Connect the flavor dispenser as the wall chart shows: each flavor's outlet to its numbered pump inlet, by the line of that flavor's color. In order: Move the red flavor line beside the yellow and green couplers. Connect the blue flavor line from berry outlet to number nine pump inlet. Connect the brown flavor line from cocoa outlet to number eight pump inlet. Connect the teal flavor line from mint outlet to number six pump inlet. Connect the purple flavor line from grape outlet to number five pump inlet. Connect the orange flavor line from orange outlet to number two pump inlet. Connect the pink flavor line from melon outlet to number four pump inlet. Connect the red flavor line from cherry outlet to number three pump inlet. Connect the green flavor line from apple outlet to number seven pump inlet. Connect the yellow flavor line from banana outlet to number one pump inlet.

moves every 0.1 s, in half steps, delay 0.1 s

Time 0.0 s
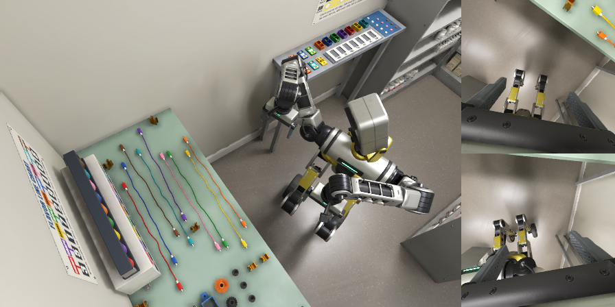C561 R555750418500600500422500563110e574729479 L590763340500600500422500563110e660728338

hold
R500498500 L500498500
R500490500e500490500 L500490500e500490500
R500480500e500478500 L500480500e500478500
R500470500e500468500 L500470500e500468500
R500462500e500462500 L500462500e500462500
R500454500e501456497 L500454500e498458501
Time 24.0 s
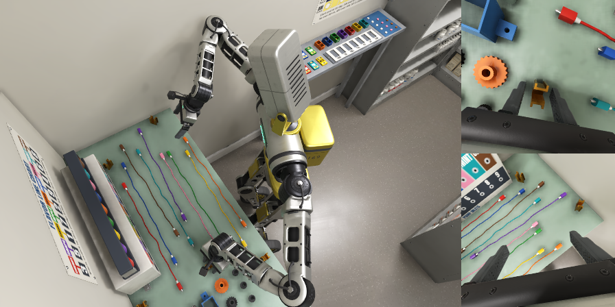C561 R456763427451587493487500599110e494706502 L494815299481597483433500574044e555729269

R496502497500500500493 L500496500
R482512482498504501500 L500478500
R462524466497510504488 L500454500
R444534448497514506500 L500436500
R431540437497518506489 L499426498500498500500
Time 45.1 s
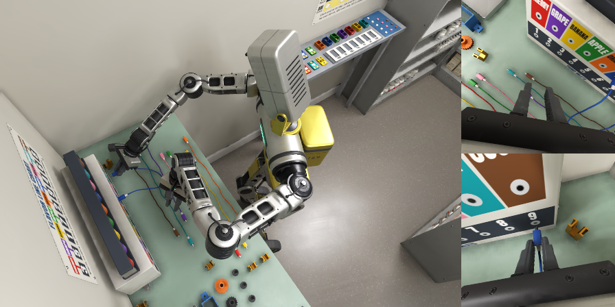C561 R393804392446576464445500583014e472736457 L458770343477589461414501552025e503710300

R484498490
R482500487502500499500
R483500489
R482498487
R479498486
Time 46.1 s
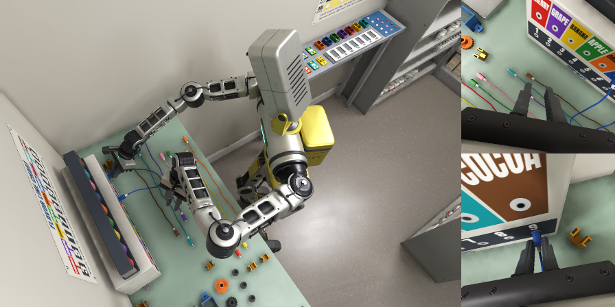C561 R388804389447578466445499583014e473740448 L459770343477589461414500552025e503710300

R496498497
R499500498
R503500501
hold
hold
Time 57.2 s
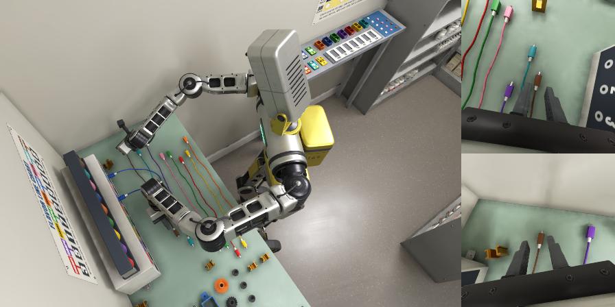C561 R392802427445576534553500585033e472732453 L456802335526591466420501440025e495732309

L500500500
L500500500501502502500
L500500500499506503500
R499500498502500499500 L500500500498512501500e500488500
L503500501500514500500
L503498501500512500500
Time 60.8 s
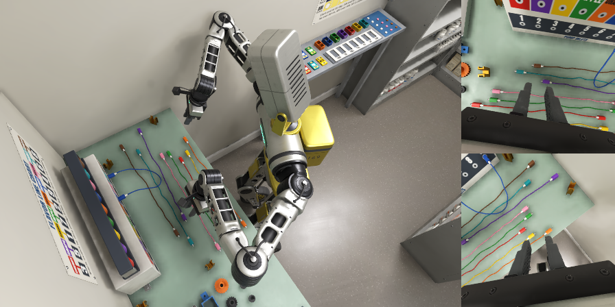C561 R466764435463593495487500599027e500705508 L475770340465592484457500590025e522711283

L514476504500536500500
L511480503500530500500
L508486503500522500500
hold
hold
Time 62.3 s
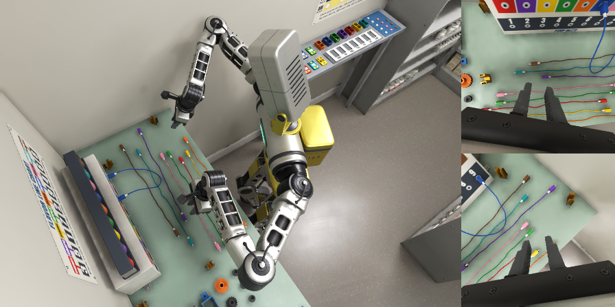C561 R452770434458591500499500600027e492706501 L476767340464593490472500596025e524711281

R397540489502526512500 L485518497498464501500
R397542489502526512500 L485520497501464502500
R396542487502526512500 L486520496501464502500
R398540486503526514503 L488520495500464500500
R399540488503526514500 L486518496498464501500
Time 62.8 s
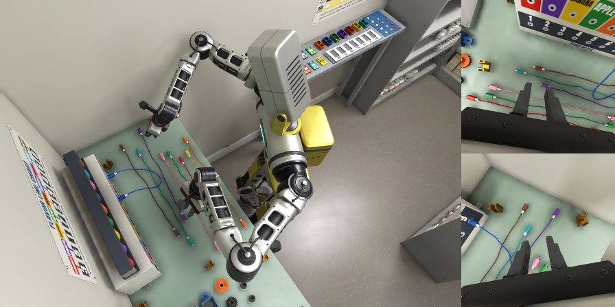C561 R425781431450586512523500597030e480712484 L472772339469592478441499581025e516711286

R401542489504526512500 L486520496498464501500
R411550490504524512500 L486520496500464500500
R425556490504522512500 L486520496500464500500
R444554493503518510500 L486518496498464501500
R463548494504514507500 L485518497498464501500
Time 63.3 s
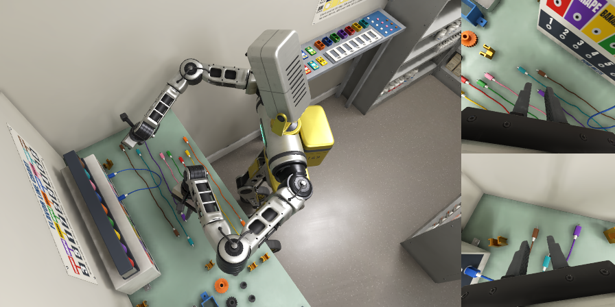C561 R397795427446579529548500588033e472726461 L468778338479592467415500553025e509713292

R481528499 L485518497500464500500
L486518496500464500500
L487520498498464501500e482506518
R500500500 L487520498498464501500
L486520496500464500500
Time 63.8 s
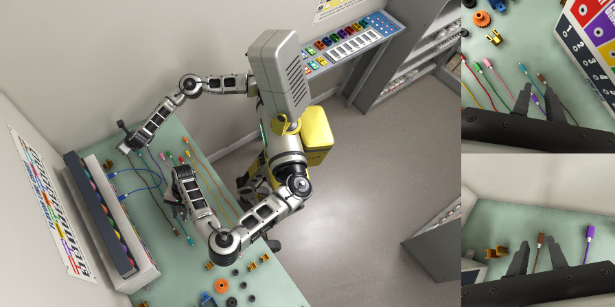C561 R392802427446577534553500585033e472733453 L464783337491591461402500521025e504716297

L486520496500464500500
L485518497498464501500
L485518497498464501500
L486520496498464501500
L486522496500464500500
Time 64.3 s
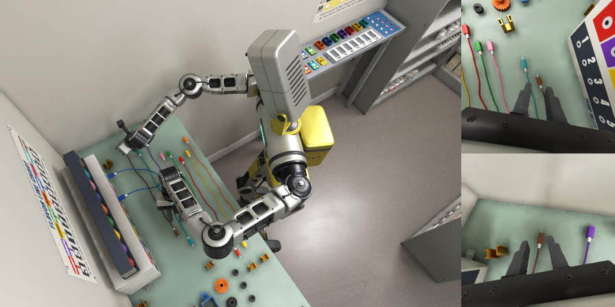C561 R392802427446577534553500585033e472733453 L460788336505591459401500487025e499720302

L486526496500464500500
L487530498500464500500
L490536498498464501500
L490542498498466501500
L492538497500472500500
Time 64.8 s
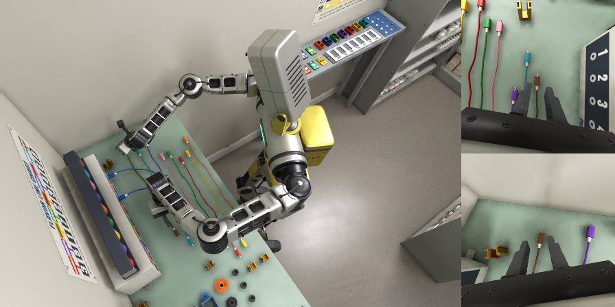C561 R392802427446577534553500585033e472733453 L457795335518591462410500457025e496726307

L495528498500480500500
L497514499500490500500
hold
L500500500
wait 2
L503502501
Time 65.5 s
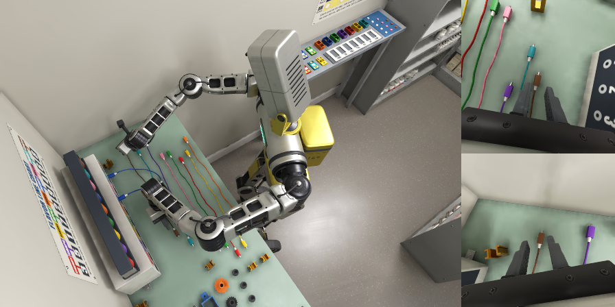C561 R392802427446577534553500585033e472733453 L456802335525591466419500441025e495730309

R499500503 L504502503
hold
hold
hold
R495520503 L505520493
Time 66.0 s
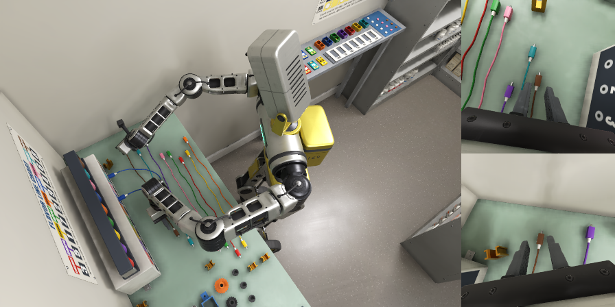C561 R392802427446577534553500585033e472733453 L456802335525591466419500441025e495730309

R489540506 L509540486
R488550507 L509548486501500502500
R489546506 L507546487
R493540504499500503500 L507540492
R496534502 L504532495
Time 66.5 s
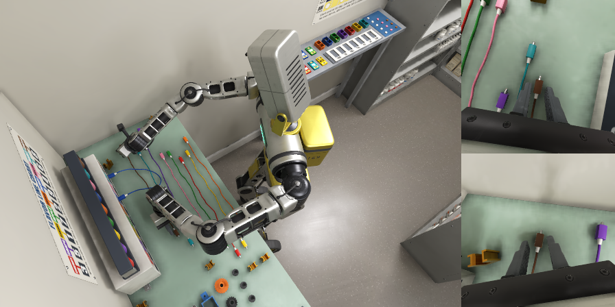C561 R390812429446577534553500585033e473740449 L458813332524591466419500441025e496735308

R498520501 L501518497
hold
hold
hold
L500500500500500500475
hold
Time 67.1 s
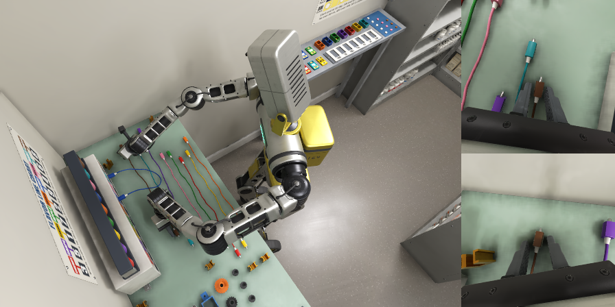C561 R389816429445576534553501585033e474743447 L459816331524591466419499441025e496737308

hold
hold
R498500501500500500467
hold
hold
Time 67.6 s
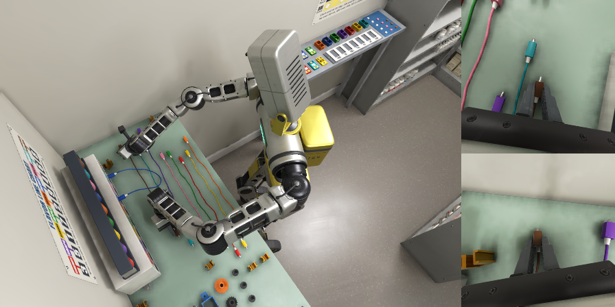C561 R389815429445576534553501585014e474743447 L459816332524591466419499441014e496737308

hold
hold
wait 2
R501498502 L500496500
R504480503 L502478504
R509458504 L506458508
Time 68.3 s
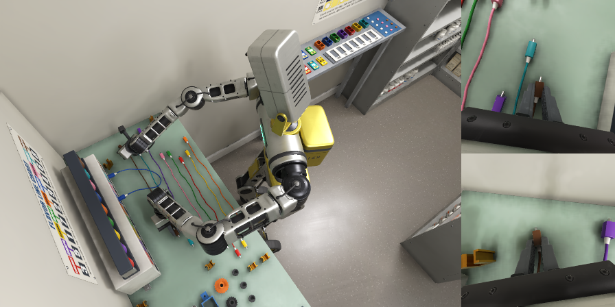C561 R389815429445576534553500585014e474743447 L459815332524591466419500441014e496737308

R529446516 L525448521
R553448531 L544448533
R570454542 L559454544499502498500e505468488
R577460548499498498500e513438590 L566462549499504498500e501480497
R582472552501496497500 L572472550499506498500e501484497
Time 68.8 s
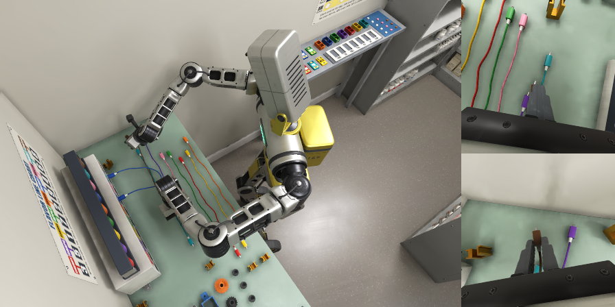C561 R399803434444576534553501585014e473729464 L467804338523591466419499442000e498730305

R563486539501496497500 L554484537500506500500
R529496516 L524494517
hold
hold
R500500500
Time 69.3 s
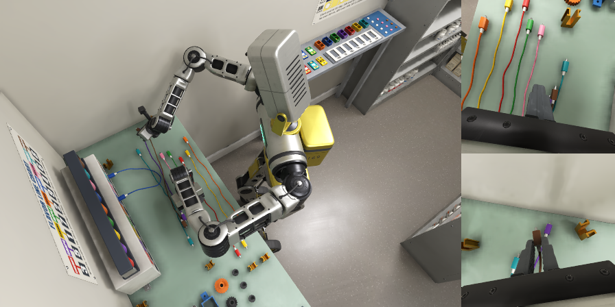C561 R412799442444577532551500586014e476721477 L478800346522591464417499445000e498728305

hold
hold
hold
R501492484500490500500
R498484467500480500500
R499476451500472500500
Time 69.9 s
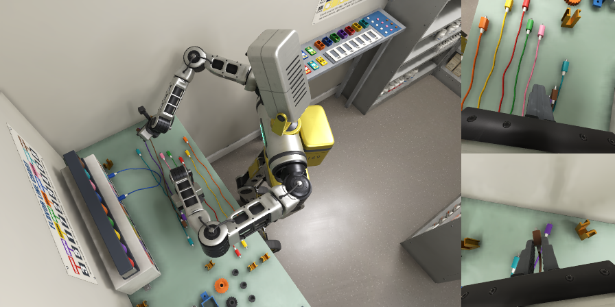C561 R412799441444577531548500588014e476721477 L478800346522591464417499445000e498728305

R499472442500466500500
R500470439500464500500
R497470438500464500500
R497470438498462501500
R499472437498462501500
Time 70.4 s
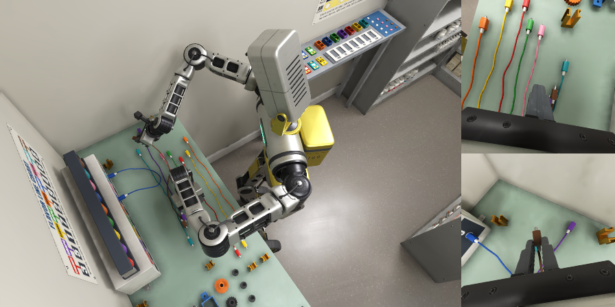C561 R411791426437576513520500598014e476717476 L478800346522591464417499445000e498728305

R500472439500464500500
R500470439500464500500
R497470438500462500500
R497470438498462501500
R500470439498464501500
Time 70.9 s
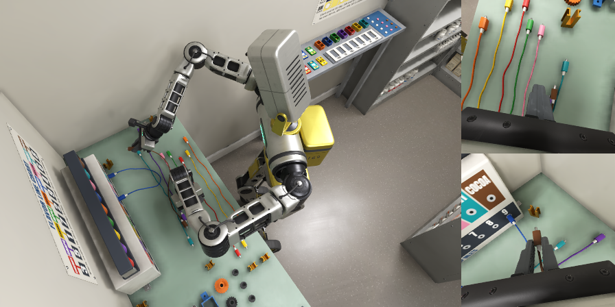C561 R411784409436576490485500599014e476713474 L478800346522591464417499445000e498728305

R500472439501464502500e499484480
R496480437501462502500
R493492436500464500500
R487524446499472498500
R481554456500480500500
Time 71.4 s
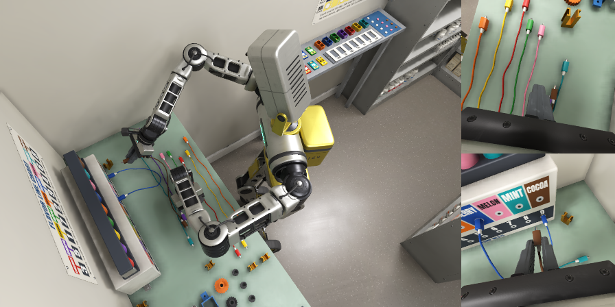C561 R410778392443576469452500588014e475711468 L478800346522591464417499445000e498728305

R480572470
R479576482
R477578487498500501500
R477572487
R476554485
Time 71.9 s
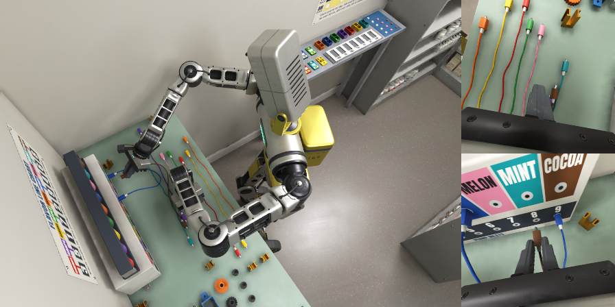C561 R405793385446576464445500583014e472724458 L478800346522591464417499445000e498728305

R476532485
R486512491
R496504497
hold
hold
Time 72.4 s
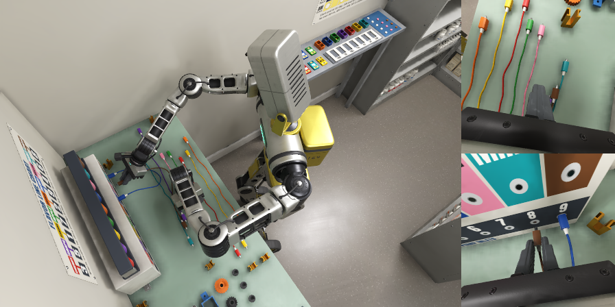C561 R400803381446576463445500583014e472732452 L478800346522591465417499445000e498728305

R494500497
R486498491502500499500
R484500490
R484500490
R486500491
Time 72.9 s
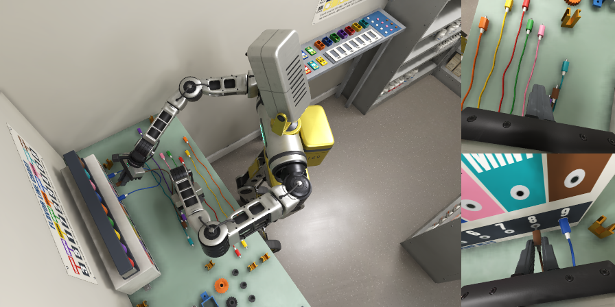C561 R398804380446576464445500583014e472733449 L478800346522591465417499445000e498728305

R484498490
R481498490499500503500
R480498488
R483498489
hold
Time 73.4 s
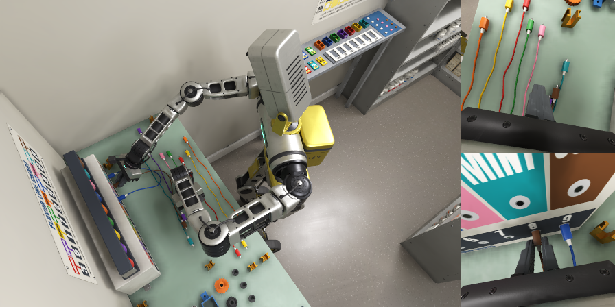C561 R396804379447577465444500583014e473736445 L478799346522591464417499445000e498728305

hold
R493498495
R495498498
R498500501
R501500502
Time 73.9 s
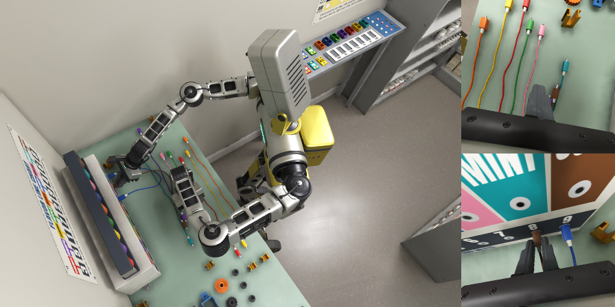C561 R396804379446577465445500583014e473736445 L478800346522591464417499445000e498728305

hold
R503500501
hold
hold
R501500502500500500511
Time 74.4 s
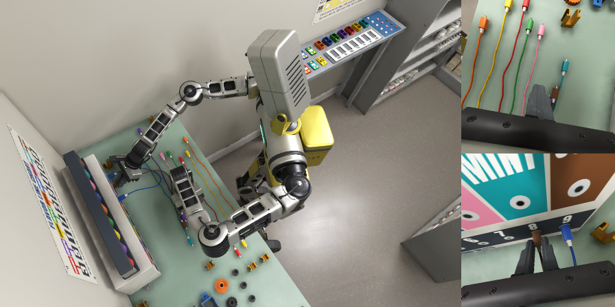C561 R396804379445576464445500583014e473735446 L478800346522591465417499445000e498728304

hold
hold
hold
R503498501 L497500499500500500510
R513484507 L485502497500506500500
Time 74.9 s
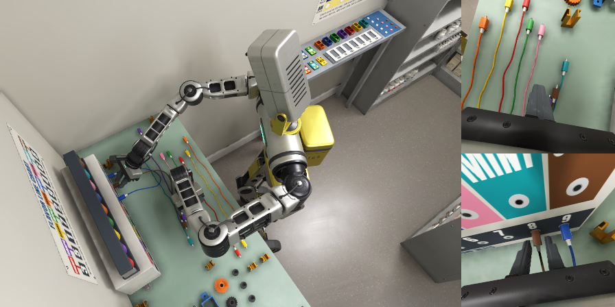C561 R396804379445576464445500583025e473735447 L478800346522591464417499445000e498728305

R524466517 L470506495500512500512
R540450529e498434556 L458510493500514500500e497502506
R554440537 L450512490499516498507e490504516
R563434542 L455510492499516498500
R566434544501500497500 L466506495500512500500
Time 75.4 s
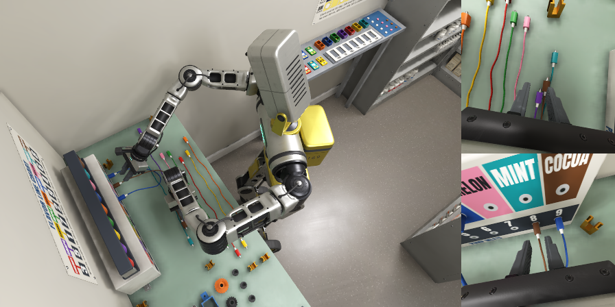C561 R402796383445575464445499583025e472723458 L471801344520591463412499452029e496728307

R565438551503504496500 L480502497501506502500
R566448558503510494500
R566460569506518490500 L500500500500502500500
R566470578506526486500e531456554
R566476583507530483500
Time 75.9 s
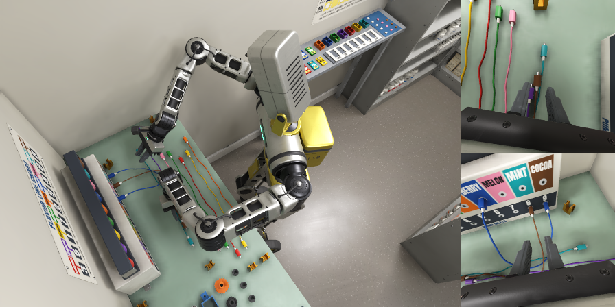C561 R422779399446578470451500587025e478708477 L465802343517591461409500459029e495729309

R564478584507530483500
R565480585507530483500
R563480582507530483500
R551482568506524486500
R538488550503518489500
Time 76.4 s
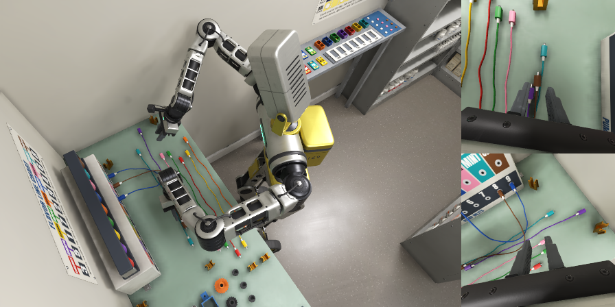C561 R439772421452587488476500597025e488700492 L465802343517591461409500459029e495729309

R521496527501510493500
hold
R500500500
R500500500502500499500
R500500500
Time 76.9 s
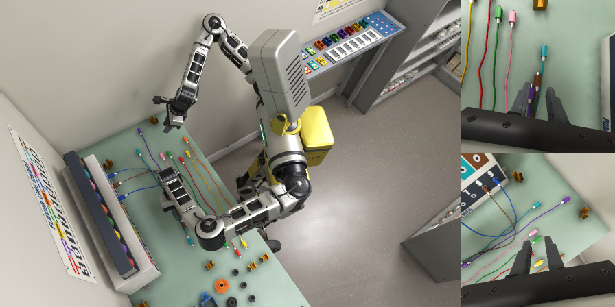C561 R444771428455589493484500599025e492700497 L465802343517591461409500459029e495729309

L500504500
L502516495500508500500
L504532486500516500500
L507542483500518500500
L506546486500516500500
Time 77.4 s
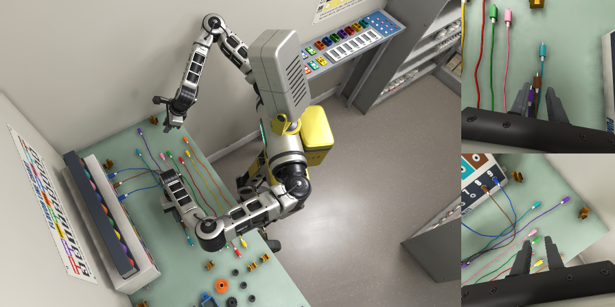C561 R444770428455589493484500599025e492700497 L465806342515591460407500464029e495730309

L503542489500510500500
L502534495
L501520497
hold
hold
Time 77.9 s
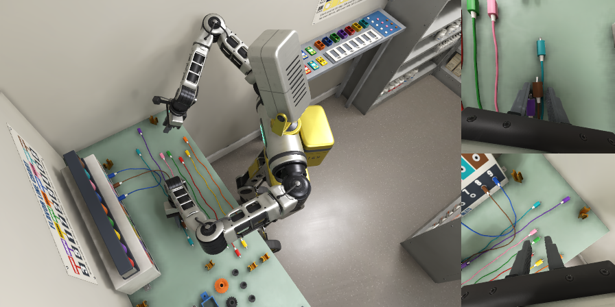C561 R444771428455589493484500599025e492700497 L466815339512590459404500472029e496735308

L500498500500500500471
hold
hold
hold
hold
hold
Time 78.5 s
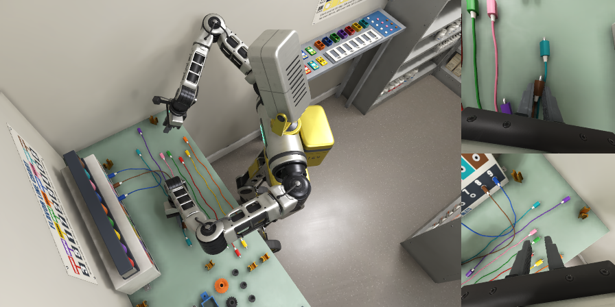C561 R444771428455589493484500599025e492700497 L466815339512591459404500472016e496734308

R487500518 L500478504
R475500538 L501454515
R463500558500502500500 L508444537
R455500569e523528540 L520448560
R450500573e523532540 L530456575500504500500
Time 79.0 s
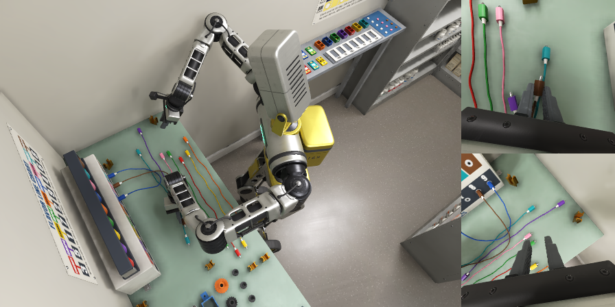C561 R439770435455589494485499599025e495702501 L467808343512591459404500472016e495731309

R452500573e520526530 L537466587500508500500
R463500558e517514520 L544478592499512498500
R474500541 L545482594501516497500
R486498521 L531466585502522499500
R495500507 L514444574500530500500e486454564
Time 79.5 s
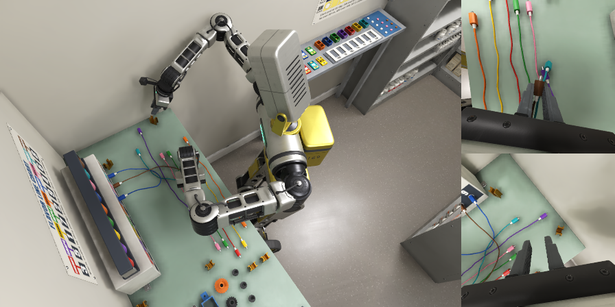C561 R428771452456589494485500599025e500708509 L477799366509590458402500480016e490728322

L496426556500536500500e494430548
L480418540500538500500e502422535
L467422531501536502500e509424529
L455434530501536506500e509442522
L439452530502536512500
